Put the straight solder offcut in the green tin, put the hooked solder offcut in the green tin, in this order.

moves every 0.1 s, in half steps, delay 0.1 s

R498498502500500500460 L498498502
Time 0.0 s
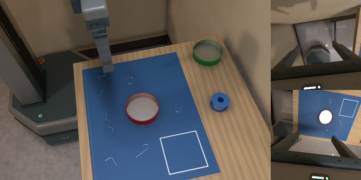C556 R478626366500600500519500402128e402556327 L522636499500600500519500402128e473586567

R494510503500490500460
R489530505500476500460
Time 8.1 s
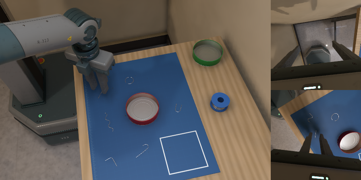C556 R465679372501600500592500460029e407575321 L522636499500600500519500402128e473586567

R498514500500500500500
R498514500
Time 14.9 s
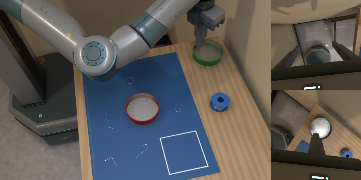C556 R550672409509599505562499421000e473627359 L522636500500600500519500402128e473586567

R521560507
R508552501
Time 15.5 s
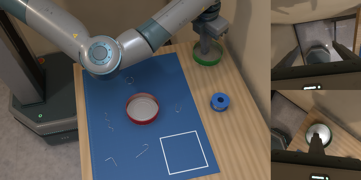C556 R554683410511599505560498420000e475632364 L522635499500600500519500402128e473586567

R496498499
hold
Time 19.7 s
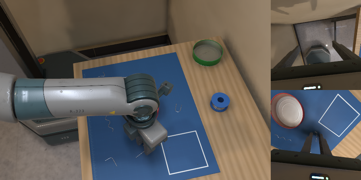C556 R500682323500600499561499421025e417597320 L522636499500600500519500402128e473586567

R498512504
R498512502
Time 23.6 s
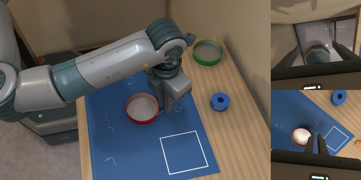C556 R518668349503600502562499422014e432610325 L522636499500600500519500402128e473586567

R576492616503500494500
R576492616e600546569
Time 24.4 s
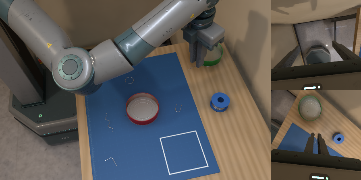C556 R544666387508600504562498422014e463624348 L522636499500600500519500402128e473586567

R572504612501500494500
R562526597501500494500
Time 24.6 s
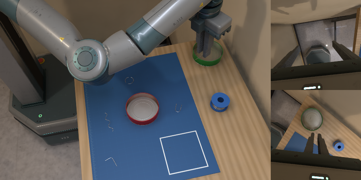C556 R548666394509600505562498422014e470626355 L522636499500600500519500402128e473586567

R549550575
R530568548
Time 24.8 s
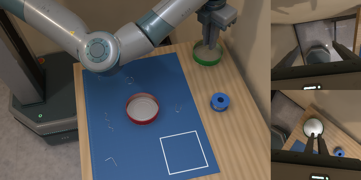C556 R555668404510599505562498422014e476627363 L522636500500600500519500402128e473586567

R515572524
R505562511
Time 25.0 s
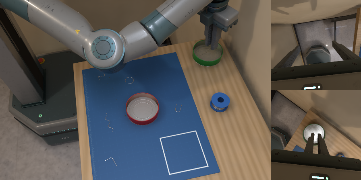C556 R558674408510599505562497422014e478629367 L522636500500600500519500402128e473586567

R500548502
R498530502
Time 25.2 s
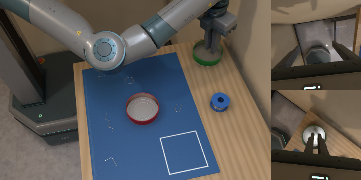C556 R559680409511599505562497422014e478632368 L522636499500600500519500402128e473586567

hold
hold
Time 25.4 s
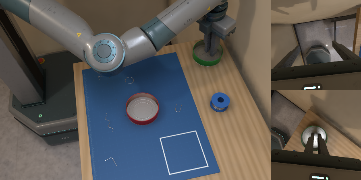C556 R559682409511599505562497422014e477633368 L522635499500600500519500402128e473586567

R496498501
hold
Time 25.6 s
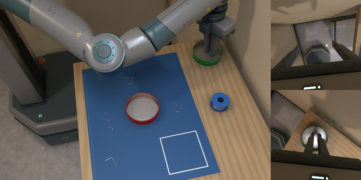C556 R559683409511599505562497422014e477634368 L522636499500600500519500402128e473586567

hold
R498496502500500500515
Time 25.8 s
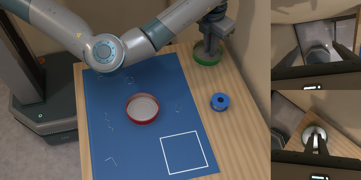C556 R559683409511599505562497422014e477634368 L522636499500600500519500402128e473586567

hold
hold
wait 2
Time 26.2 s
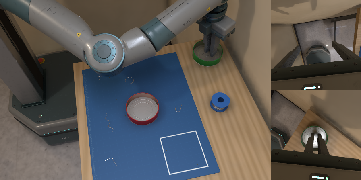C556 R559683409511599505562497422014e477634368 L522636499500600500519500402128e473586567

hold
R498484502
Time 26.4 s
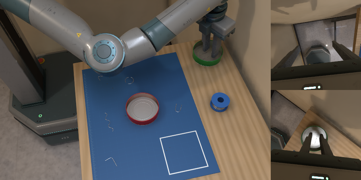C556 R559683409511599505562497422029e477634368 L522636499500600500519500402128e473586567

R498460502
R498426500
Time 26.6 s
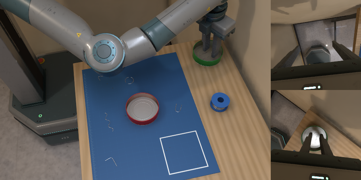C556 R559682409511599505562497422029e477634368 L522636499500600500519500402128e473586567

R498394500
R498380500e520438503
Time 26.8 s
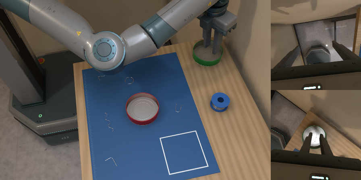C556 R559676409511599505562497422029e478632368 L522636499500600500519500402128e473586567

R496386501e518428498
R496414501500500500500e514438498
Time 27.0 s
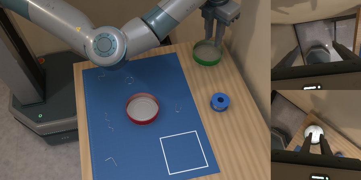C556 R559668409511599505562497422029e479627368 L522636499500600500519500402128e473586567

R496448501
hold
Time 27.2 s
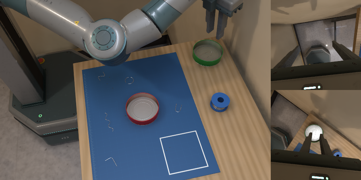C556 R559659409511599505562497422029e480621367 L522635499500600500519500402128e473586567

hold
hold
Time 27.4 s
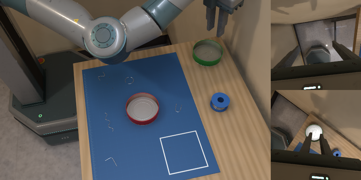C556 R559658409511599505562497422029e480619367 L522636499500600500519500402128e473586567

hold
hold
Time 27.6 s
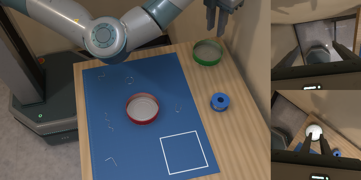C556 R559658409511599505562497422029e480619367 L522636499500600500519500402128e473586567

hold
hold
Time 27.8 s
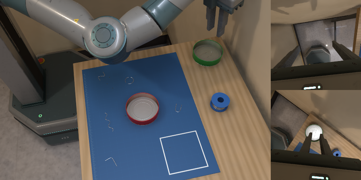C556 R558657409511599505562497422029e480619367 L522636499500600500519500402128e473586567

hold
hold
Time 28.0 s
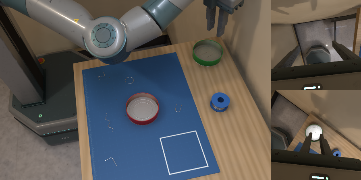C556 R559657409511599505562497422029e480619367 L522636499500600500519500402128e473586567

hold
hold
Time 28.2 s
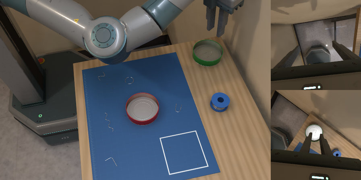C556 R559658409511599505562497422029e480619367 L522636499500600500519500402128e473586567

done
